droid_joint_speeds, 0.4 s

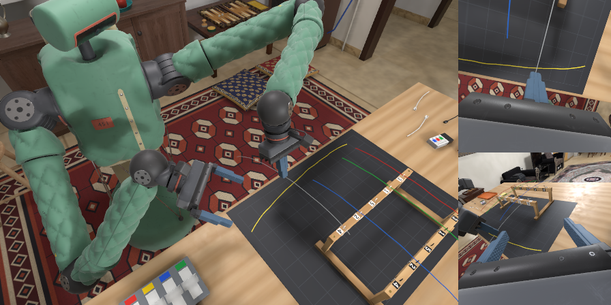R joints 53 5 -41 124 -150 80 24, 678 199 1036, 62 72 -31, 75 -66 0, 110. L joints -27 113 37 129 -87 74 63, 627 390 959, 33 5 -94, 16 -99 0, 0. Torso joints 458. Camera 960 51 1586, -58 29 -76, 46 89 -1

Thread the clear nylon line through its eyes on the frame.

[0.00, 0.00, 0.00, 0.00, 0.00, 0.00, 0.00, 0.00, -0.17, 0.20, 0.01, -0.31, 0.06, -0.17, -0.15, 1.00, 0.000]
